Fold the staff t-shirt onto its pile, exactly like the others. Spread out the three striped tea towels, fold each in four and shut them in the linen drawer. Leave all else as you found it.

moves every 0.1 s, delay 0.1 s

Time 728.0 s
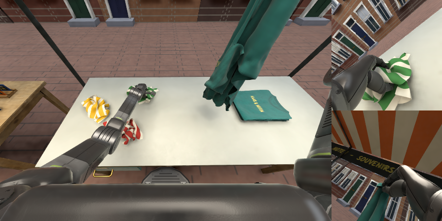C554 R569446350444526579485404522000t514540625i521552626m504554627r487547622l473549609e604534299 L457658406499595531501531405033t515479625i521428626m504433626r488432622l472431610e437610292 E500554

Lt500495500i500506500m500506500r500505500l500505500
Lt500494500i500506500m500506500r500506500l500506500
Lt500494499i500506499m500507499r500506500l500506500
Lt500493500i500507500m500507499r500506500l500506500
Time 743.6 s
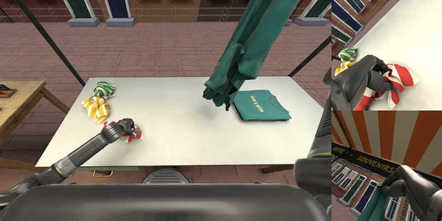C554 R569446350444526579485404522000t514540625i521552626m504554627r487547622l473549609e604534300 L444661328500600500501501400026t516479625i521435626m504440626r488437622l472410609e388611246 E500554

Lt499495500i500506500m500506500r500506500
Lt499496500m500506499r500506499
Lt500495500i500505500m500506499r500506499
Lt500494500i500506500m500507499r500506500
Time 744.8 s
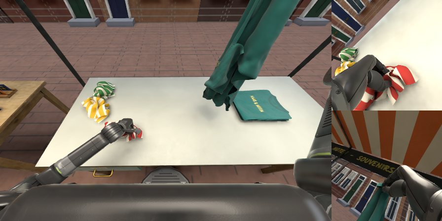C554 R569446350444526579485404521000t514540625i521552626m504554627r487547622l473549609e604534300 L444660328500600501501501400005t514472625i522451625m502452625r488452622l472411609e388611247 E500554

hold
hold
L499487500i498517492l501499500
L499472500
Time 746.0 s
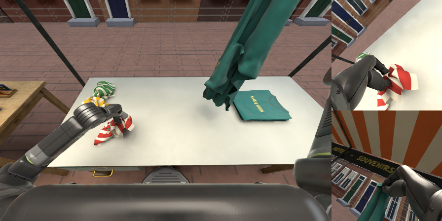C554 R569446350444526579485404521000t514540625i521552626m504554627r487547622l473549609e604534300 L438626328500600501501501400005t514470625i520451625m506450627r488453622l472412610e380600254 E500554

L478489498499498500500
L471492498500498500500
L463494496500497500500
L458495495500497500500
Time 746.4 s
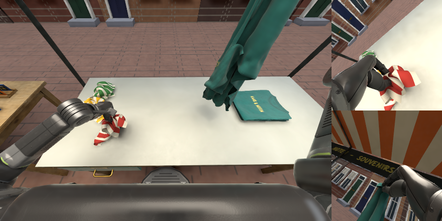C554 R569446350444526579485404522000t514540625i521552626m504554627r487547622l473549609e605534300 L425621327500600500504500400005t514470625i520451625m506450627r488453622l472412610e371588247 E500554

L463496495
L471496496500499500500
L476497496500498500500e486456487
L477497497e489459488
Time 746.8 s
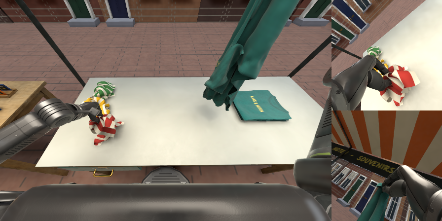C554 R569446350444526579485404521000t514540625i521552626m504554627r487547622l473549609e605534300 L413620325500600500506500400005t514470625i520451625m506450627r488452622l472412610e365575240 E500554

L475497497e497486483
L468497496500499500500
L460497494500498500500
L455497493500497500500
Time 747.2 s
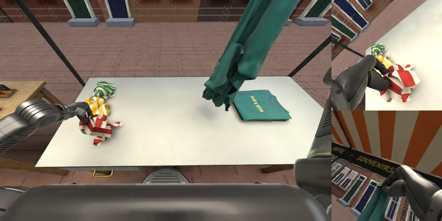C554 R569446350444526579485404521000t514540625i521552626m504554627r487547622l473549609e605534300 L399619323500600500508500400004t514470625i520451625m506450627r488452622l472412610e364572229 E500554

L453497493500497501500
L454497493500497501500
L458497493500497501500
L467499494
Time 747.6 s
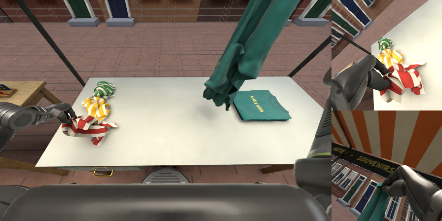C554 R569446350444526579485404521000t514540625i521552626m504554627r487547622l473549609e605534300 L380618321500600500513500401004t513470625i520451625m506450627r488452622l472412610e368580220 E500554

L475500495500498500500e503503492
L481506496500498500500e502501494
L484515496
L487528496
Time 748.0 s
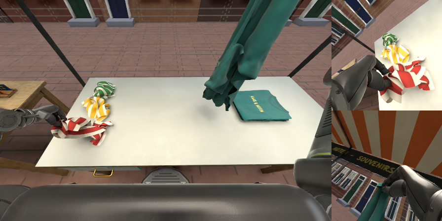C554 R569446350444526579485404521000t514540625i521552626m504554627r487547622l473549609e605534300 L371622319500600500515500401004t513470625i520451625m506450627r488452622l472412610e369581217 E500554

L489537497
L491546497
L493551497
L496548497
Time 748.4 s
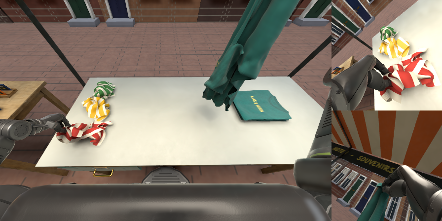C554 R569446350444526579485404521000t514540625i521552626m504554627r487547622l473549609e605534300 L366640317500600500515500401004t513470625i520451625m506450627r488452622l472412610e372586216 E500554

L498537498e504509501
L500521499
L501507499
L501500500
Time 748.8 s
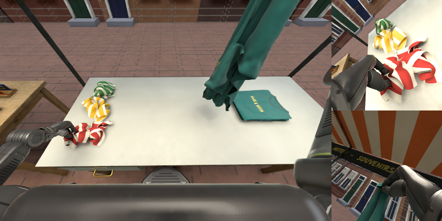C554 R569446350444526579485404521000t514540625i521552626m504554627r487547622l473549609e605534300 L366651317500600500515500401004t513470625i520451625m506450627r488452622l472412610e373588216 E500554

hold
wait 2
Lt504475491i500508497m498504497r499495501l500498499
Lt502500499i501481503m498481501r498477503l500497499
Lt502522500i500467501m498467500r500462500
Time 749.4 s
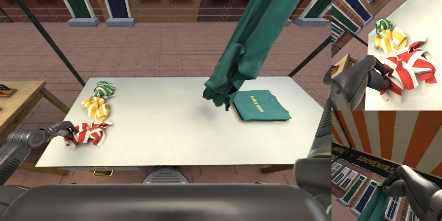C554 R569446350444526579485404521000t514540625i521552626m504554627r487547622l473549609e605534300 L366651317500600500515500401006t514467624i521447626m504444627r487446623l472412610e373588216 E500554

Lt501530500i499464499m500466499r500469500
Lt500526500m500480498r500480498l501497499
Lt500511499i500489498m500491498r501491498
hold
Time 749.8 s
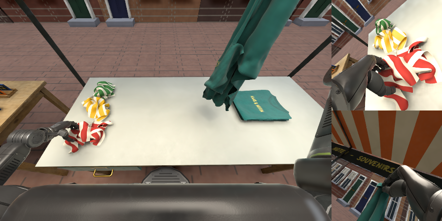C554 R569446350444526579485404521000t514540625i521552626m504554627r487547622l473549609e605534300 L366651317500600500515500401069t515496624i521412625m504412626r487412622l473409609e373588216 E500554

Ll500499500
hold
Lt500499500
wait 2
L501485500502502500500
L502470500504503500500
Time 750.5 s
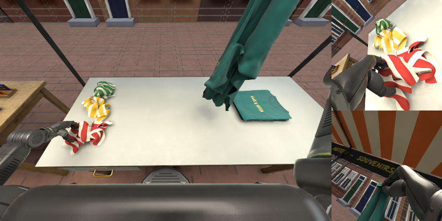C554 R569446350444526579485404521000t514540625i521552626m504554627r487547622l473549609e605534300 L366651317500600500515500401070t515496624i521411625m504411625r488410621l473409609e373588216 E500554

L504456501506504501500
L506450502507506501500
L509451502507507500500
L510456503508507500500
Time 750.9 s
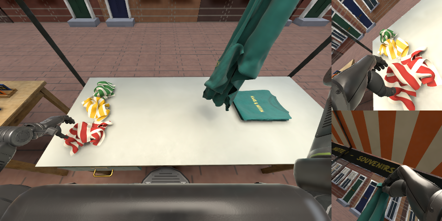C554 R569446350444526579485404521000t514540625i521552626m504554627r487547622l473549609e605534300 L368632318499600510507510401070t515496624i521411625m504411625r488410621l473409609e373584211 E500554

L511465504508507500500
L513472505508509499500
L517478506509512498500
L520481507510513497500
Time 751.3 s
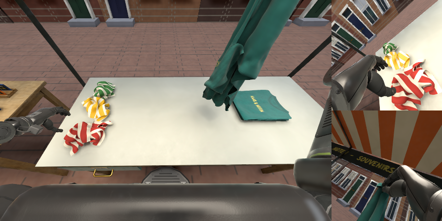C554 R569446350444526579485404521000t514540625i521552626m504554627r487547622l473549609e605534300 L373618320502598521496521402070t515496624i521411625m504411625r488410621l473409609e374585209 E500554

L525483508510514496500
L529484509509514496500
L534485510509514497500e500504506
L537487511510513497500e500504507
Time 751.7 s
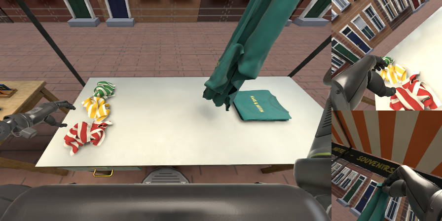C554 R569446350444526579485404521000t514540625i521552626m504554627r487547622l473549609e605534300 L384611324512594533478535409070t515496624i521411625m504411625r488410621l473409609e374587211 E500554

L541489512510513497500
L545491513510514497500
L547493514510514497500
L548494515509513496500
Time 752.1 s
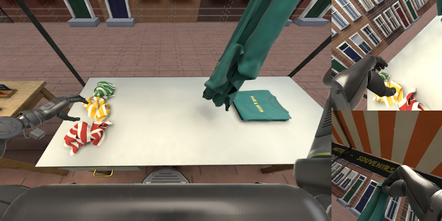C554 R569446350444526579485404521000t514540625i521552626m504554627r487547622l473549609e605534300 L402607330522588543462548421070t515496624i521411625m504411625r488410621l473409609e374590216 E500554

L541496512508511497500
L531498509506508498500e499504514
L517500505
hold
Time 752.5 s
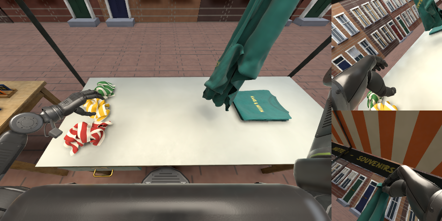C554 R569446350444526579485404522000t514540625i521552626m504554627r487547622l473549609e605534300 L417606334532582547454557432070t515496624i521411625m504411625r488410621l473409609e373591222 E500554

L501499499
L500499499
hold
hold
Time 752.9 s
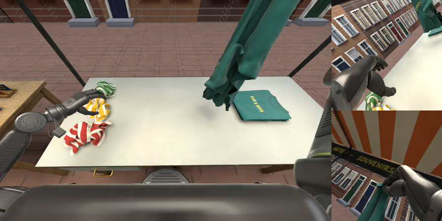C554 R569446350444526579485404521000t514540625i521552626m504554627r487547622l473549609e605534300 L418606335532582547454557432070t515496624i521411625m504411625r488410621l473409609e373591222 E500554

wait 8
R499499500 B500499500
R497499500 B500497500
R496499500 B499496500
R497499500 B499495500
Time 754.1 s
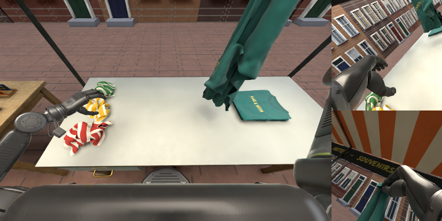C554 R568446350444526579485404521000t514540625i521552626m504554627r487547622l473549609e605534300 L418606335532582547454557432070t515496624i521411625m504411625r488410621l473409609e374591222 E500554

R496499499 B499494500
R494499500 B500493500
R492500501 B499492500
R491500502 B499491501
